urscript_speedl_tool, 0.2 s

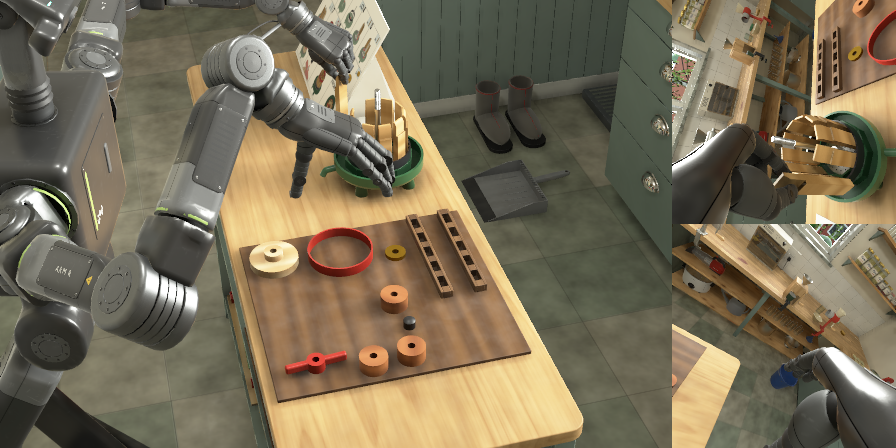R -27 842 1160, 7 100 -6, 100 -7 6, 96, tips 15 -12 123, 21 106 124, 4 106 125, -13 107 122, -28 104 102. L -33 1137 1937, 30 91 27, -77 6 63, 0, tips 15 -37 124, 16 -55 126, 7 -45 63, -10 -42 56, -22 -41 51. Base. Camera 1357, -2 62 79, 100 4 0

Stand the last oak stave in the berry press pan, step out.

speedl(in_tool([-0.001, 0.005, 0.002, 0.00, 0.00, 0.00]), a=5) # right
rq_move(0) # right
set_thumb([0.000, 0.000, 0.000]) # right
set_index([0.000, 0.000, 0.000]) # right
set_middle([0.000, 0.000, 0.000]) # right
set_ring([0.000, 0.000, 0.000]) # right
set_little([0.000, 0.000, 0.000]) # right
speedl(in_tool([-0.031, -0.091, 0.075, 0.05, 0.03, 0.10]), a=5) # left
rq_move(254) # left
set_thumb([0.007, 0.005, 0.004]) # left
set_index([0.000, 0.000, 0.000]) # left
set_middle([0.000, 0.000, 0.000]) # left
set_ring([-0.004, -0.008, -0.007]) # left
set_little([0.000, 0.000, 0.000]) # left
set_base([0.000, 0.000, 0.00])
